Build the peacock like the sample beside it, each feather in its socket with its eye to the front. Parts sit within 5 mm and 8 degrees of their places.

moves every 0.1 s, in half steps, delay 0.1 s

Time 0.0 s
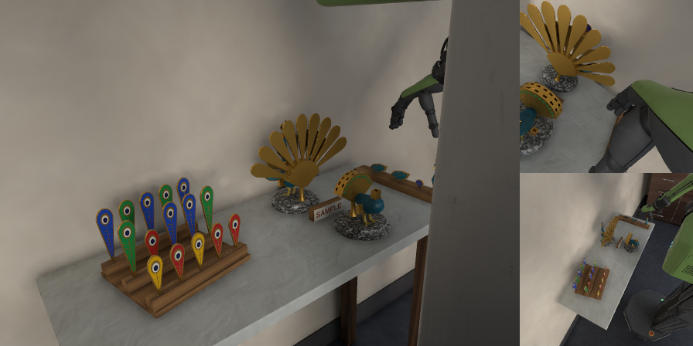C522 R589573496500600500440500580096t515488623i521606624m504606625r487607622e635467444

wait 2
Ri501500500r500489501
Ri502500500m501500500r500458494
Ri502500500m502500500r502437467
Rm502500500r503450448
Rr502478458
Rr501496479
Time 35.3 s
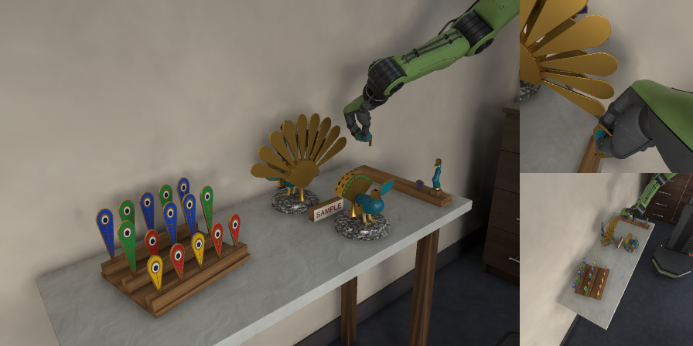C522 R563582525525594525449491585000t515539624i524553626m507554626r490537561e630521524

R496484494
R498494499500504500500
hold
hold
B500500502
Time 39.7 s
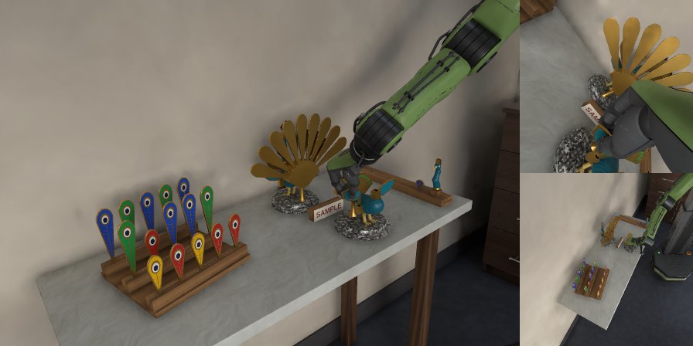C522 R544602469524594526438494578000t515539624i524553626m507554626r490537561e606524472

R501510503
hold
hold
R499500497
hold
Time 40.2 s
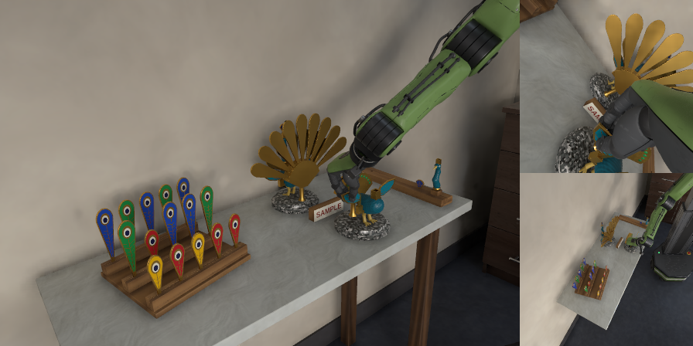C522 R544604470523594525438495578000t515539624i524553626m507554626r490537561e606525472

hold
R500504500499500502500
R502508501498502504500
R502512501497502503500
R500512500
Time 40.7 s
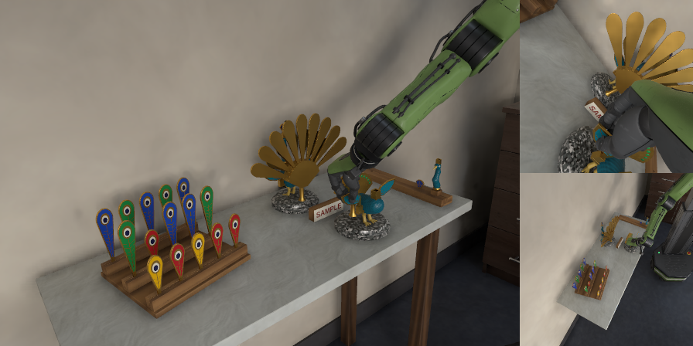C522 R545605470522595523439495579000t515539624i524553626m507553626r490537561e606525472

R498508499498500499500
hold
hold
hold
Rt500505498i499497499m500497499
Rt499500500i500499500m500499500
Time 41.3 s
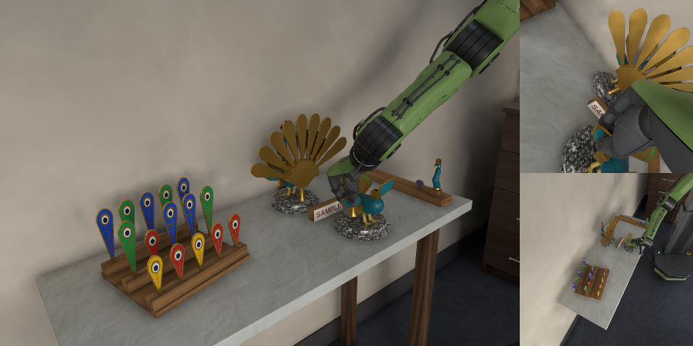C522 R544606470522595522439496579000t515539624i524554626m507553626r490537561e606525471

Rt500499500i500502500m500502500
Rt500498500i500503500m500503500
Rt500497500i500505500m500504500
R500498500t500493500i500508500m500508500r500501501
R501488498502500501500t500495500r500502503
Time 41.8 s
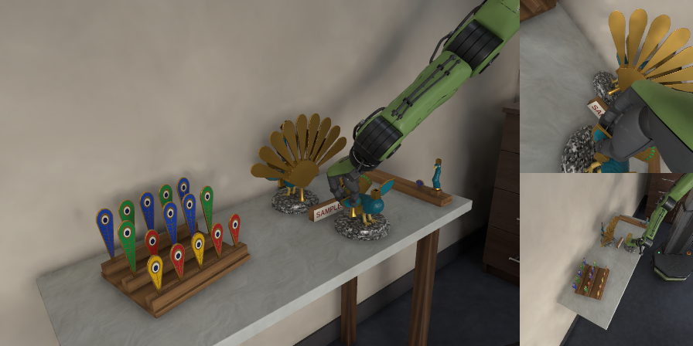C522 R544606469522595522439496579010t515534625i524559626m507559626r490537561e606525471

R499472497504500502500r500502504
R501456494506502501500m499501500r500502504
R501446483506508501500
R504450451502524501500
R505458419496538500500
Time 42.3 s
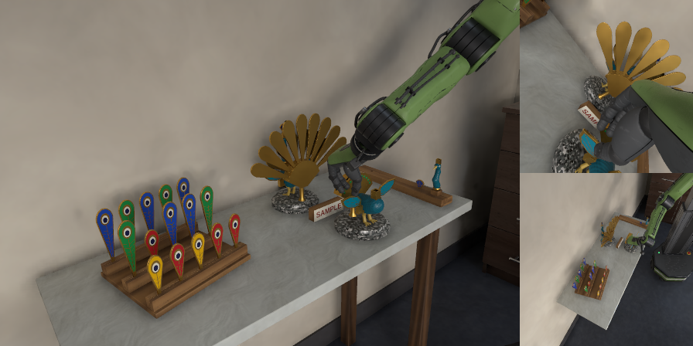C522 R544596465523594524445492583017t515531625i524563626m506563626r490540566e605524471

R509466395492546499500
R512470387491548496500
R516470383491544496500
R518468384490538498500
R519464386491534500500
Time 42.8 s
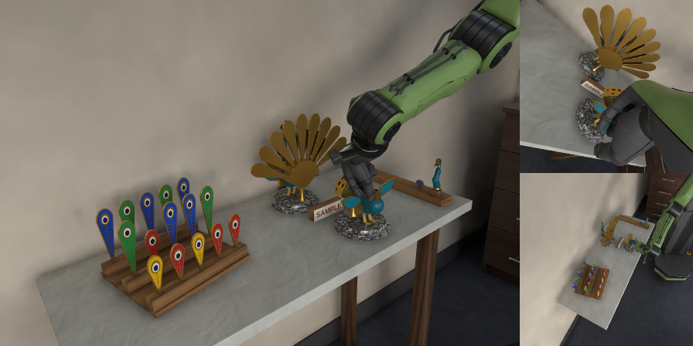C522 R548588435531595506481500598017t515531625i524563626m506563626r490540566e598518445

R521460387493532501500
R521456387495532502500
R520452389496530505500
R518448388496528509500
R519446391497528512500
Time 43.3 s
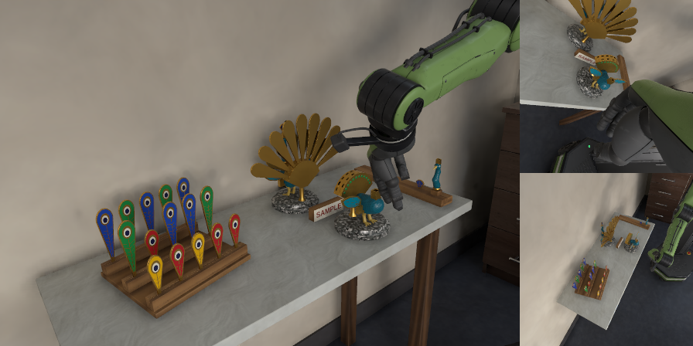C522 R554574403525596492511505599017t515531625i524563626m506563626r490540566e597506424

R517442392496532518500
R512442396497534523500
R509446408497532523500
R506454422495528522500
R503466443496522518500
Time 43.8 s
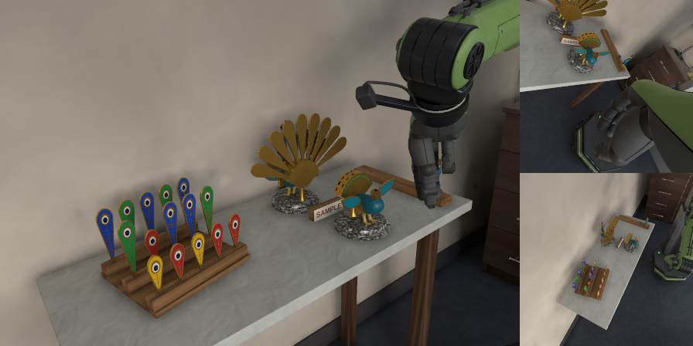C522 R556562380505599485534512593017t515531625i524563626m506563626r490540566e599495409

R502478461496516514500
R499488482
hold
R498500499500500500500
hold
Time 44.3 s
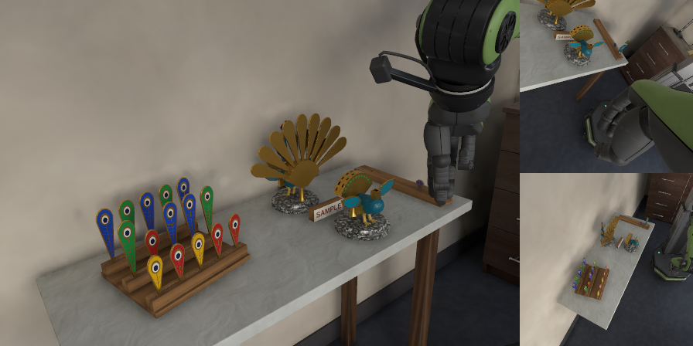C522 R556559375498599483540516590017t515531625i524563626m506563626r490540566e600493407

B500500499
B500500489
B500500472
R498500504 B500500457
B500500455
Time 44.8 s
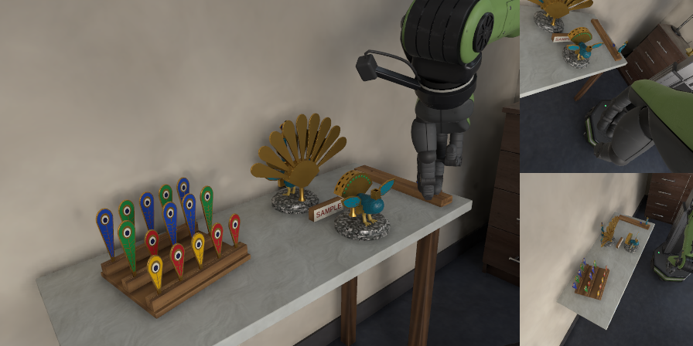C522 R551559385497599484546516587017t515531625i524563626m506563626r490540566e597493414

B500500466
R501500498 B500500484
R503500493 B504500491
B510500486
B517500473
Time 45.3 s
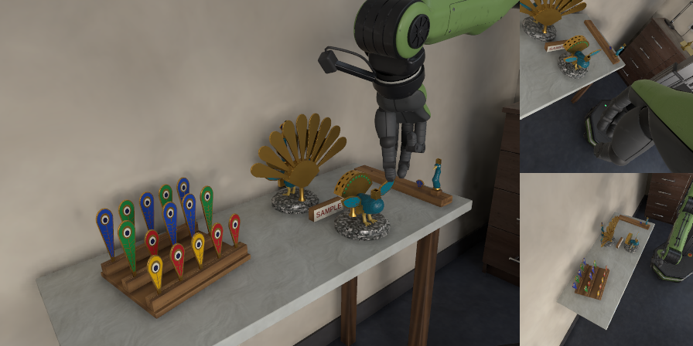C522 R545558396495599483553517583017t515531625i524563626m506563626r490540566e593493421

B524499461
R494504504 B530499450
B535498442
R498500499 B540498435
R500500500 B544497428
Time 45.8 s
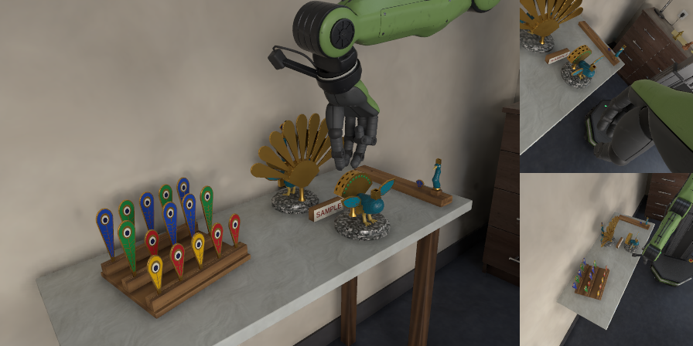C522 R526559415493599485567516572017t515531625i524563626m506563626r490540566e578493431

B547497423
B549496419
B550496419
B550496419
B548496421
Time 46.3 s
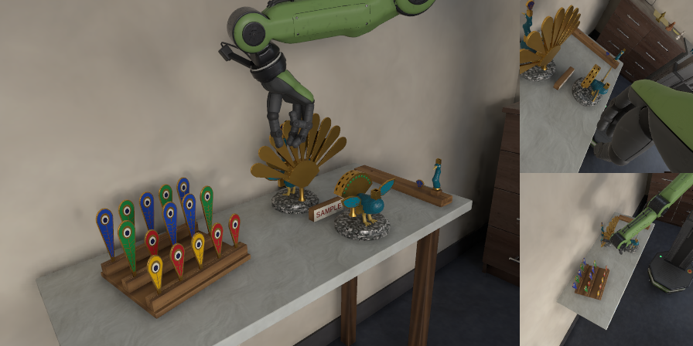C522 R504559450489599487585516550017t515531625i524563626m506563626r490540566e559493450

R502498501 B547496423
B544497429
B540497436
B535498443
R503498499 B530498452
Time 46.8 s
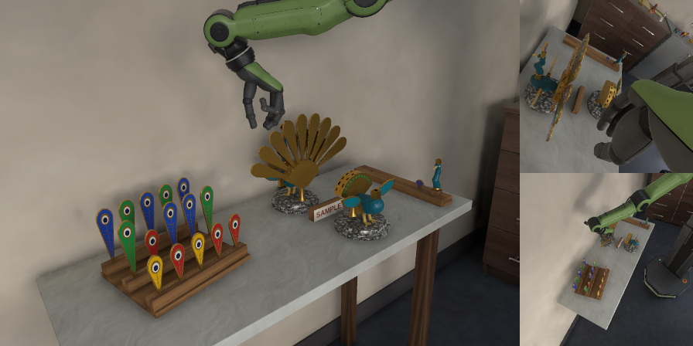C522 R494559485486599491595516527017t515531625i524563626m506563626r490540566e547493471

B524499462
R502498496 B517499472
B510499483
R502498494
hold
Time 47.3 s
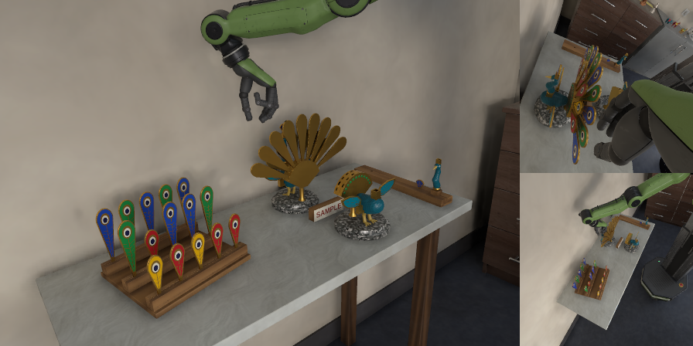C522 R492559497485599492597516518017t515531625i524563626m506563626r490540566e544493478

hold
hold
hold
hold
hold
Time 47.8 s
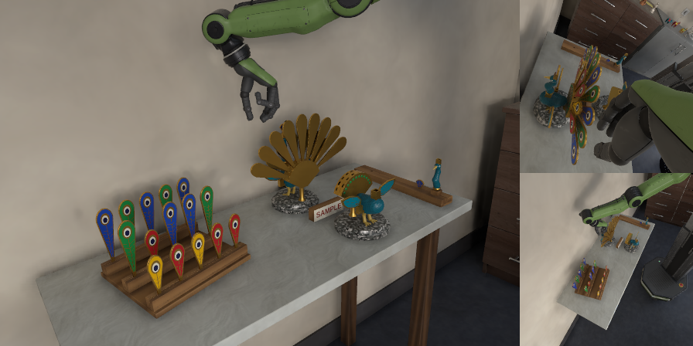C522 R493559497485599492597516518017t515531625i524563626m506563626r490540566e544493478

hold
R501510492501498503500 B500500500
R502522486501494503500
R507536475502490505500
R511546470502486510500
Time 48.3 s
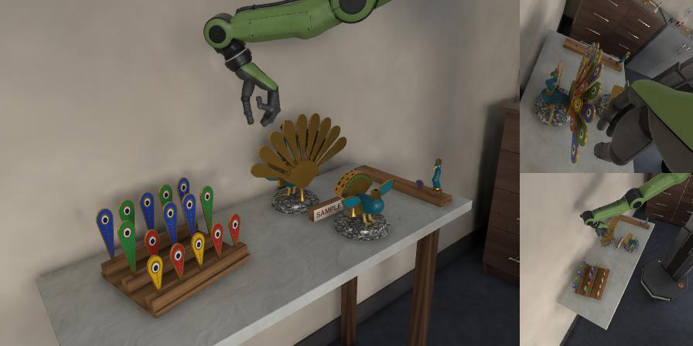C522 R494563494483598492596518522017t515531625i524563626m506563626r490540566e547499477

R520554469503484512500
R529554478503482514500
R543548497505480518500
R555542515507480518500
R568534534511478516500
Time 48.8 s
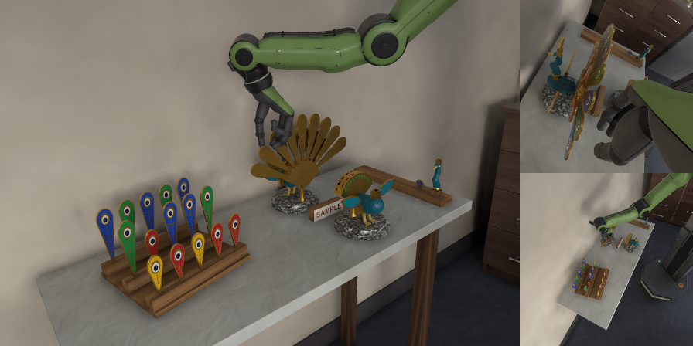C522 R502576491471595492588529538017t515531625i524563626m506563626r490540566e566522477

R580526548513474515500
R591522557516468509500
R598516560516464503500
R602514557517462496500
R603514554516462489500
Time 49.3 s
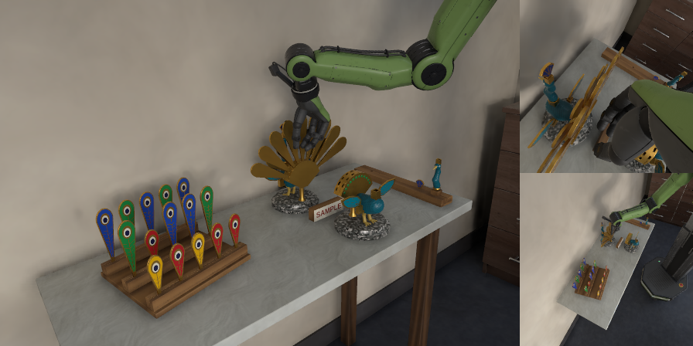C522 R526582505467594496571528565017t515531625i524563626m506563626r490540566e596535490

R601512553514460482500
R601510555515460476500
R601510555513462471500
R601508555512464468500
R601506555512466464500
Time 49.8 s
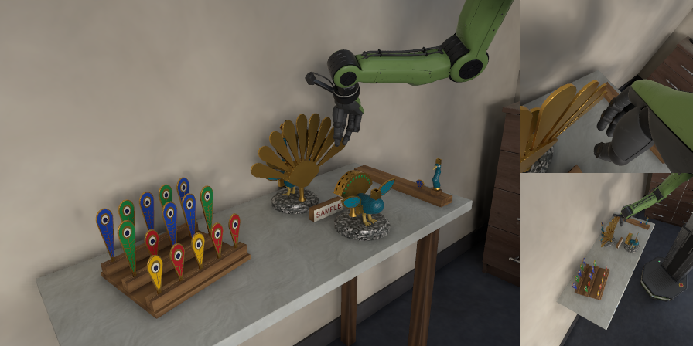C522 R553585520489599499547506588017t515531625i524563626m506563626r490540566e620531504

R597502553510466463500
R585502546509470465500
R571500537506476470500
R552500525503484477500
R536500518503488484500
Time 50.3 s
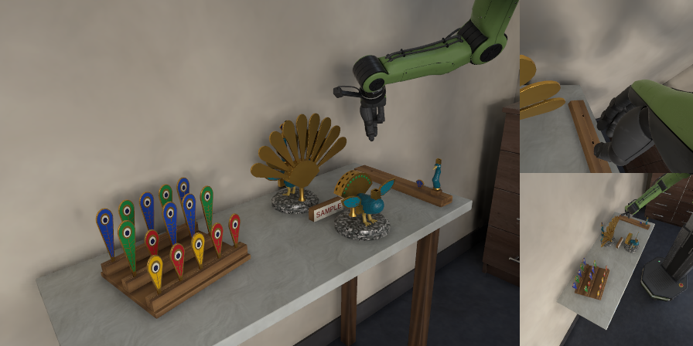C522 R574585531517598507523490597017t515531625i524563626m506563626r490540566e632524513

R518500508
hold
hold
hold
B500500503
B500500512
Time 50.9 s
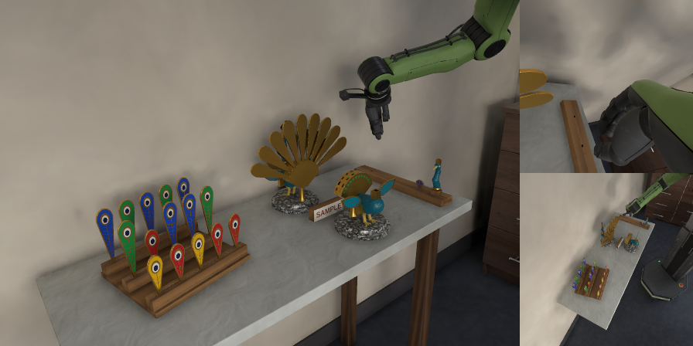C522 R577585532520598508520488597017t515531625i524563626m506563626r490540566e633523514

B500500525
B500500538
B500500550
B500500560
R498498499 B500500569
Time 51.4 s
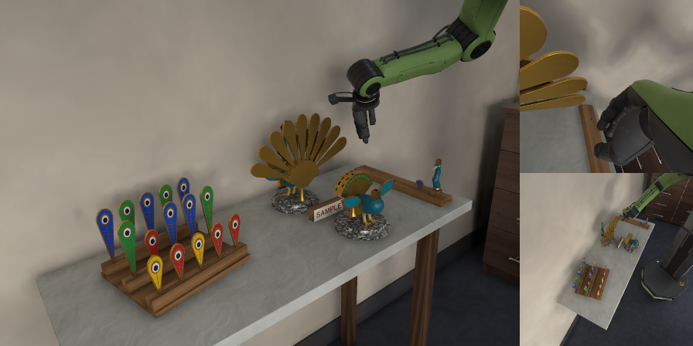C522 R561585522519598510506488599017t515531625i524563626m506563626r490540566e620523512

B500500575
B500500578
R499500497 B500500580
B500500579
B501500576
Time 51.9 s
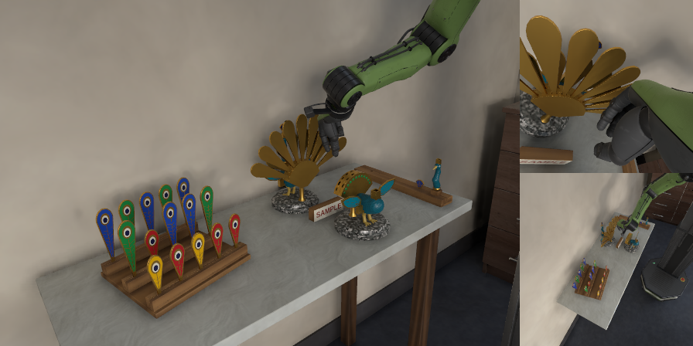C522 R535585495515598515478488597017t515531625i524563626m506563626r490540566e595523503

B501500570
B500500564
B500500554
R502500501 B500500543
B501500530
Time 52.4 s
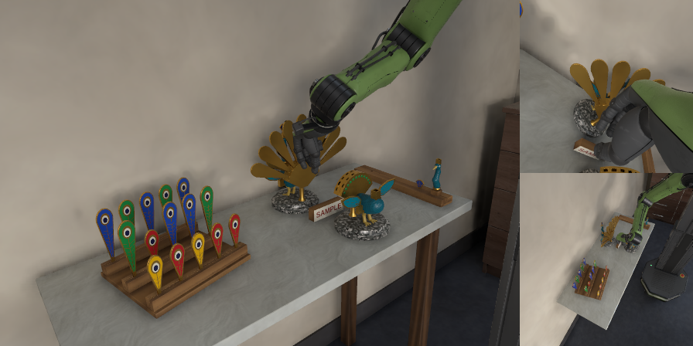C522 R522585471512598518458488590017t515531625i524563626m506563626r490540566e578523491

R501500503 B500500517
R501500503 B502500506
B509500501
R502500501 B519500500
B530500502
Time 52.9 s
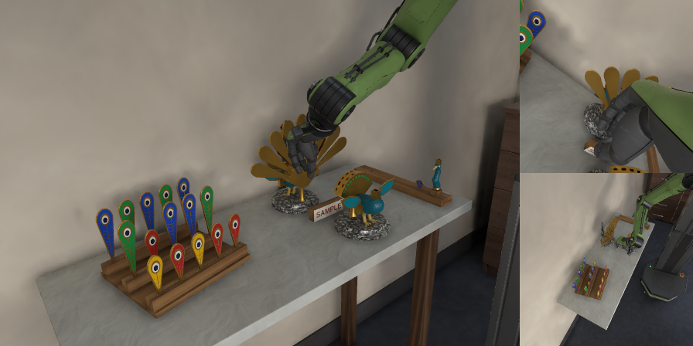C522 R518585466510598518455488589017t515531625i524563626m506563626r490540566e573523487

R494502493501500498500 B541500504
B550500506
B557500506
B563500506
B567501506
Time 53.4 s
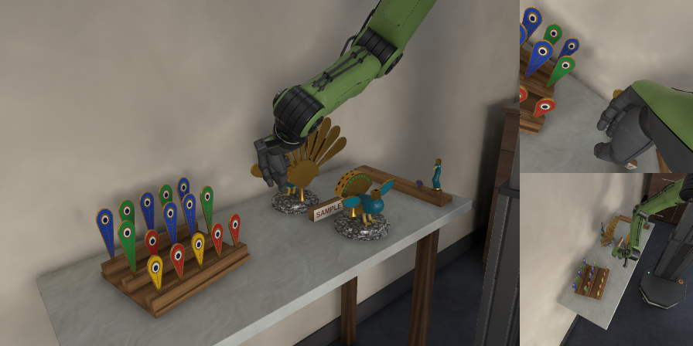C522 R495585443511598519454488588017t515531625i524563626m506563626r490540566e553523468

B570501506
B571500505
B570500503
B567500505
B563500505
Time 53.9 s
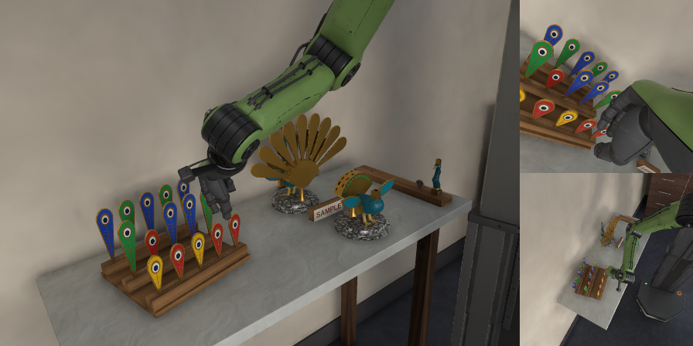C522 R468585416511598519452488587017t515531625i524563626m506563626r490540566e526523441

B556500504
B548500504
B539500503
B529500502
B519500502
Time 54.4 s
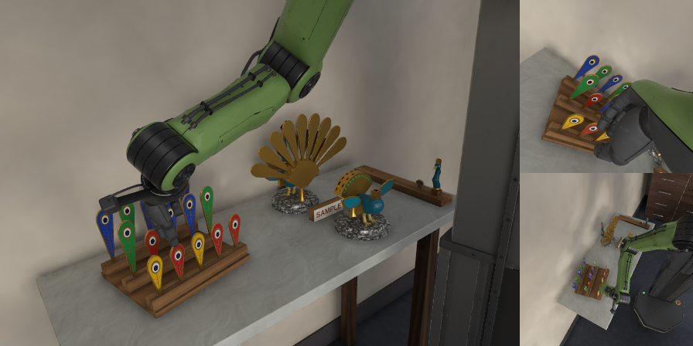C522 R453585399511598519451488586017t515531625i524563626m506563626r490540566e508523424

hold
hold
hold
hold
hold
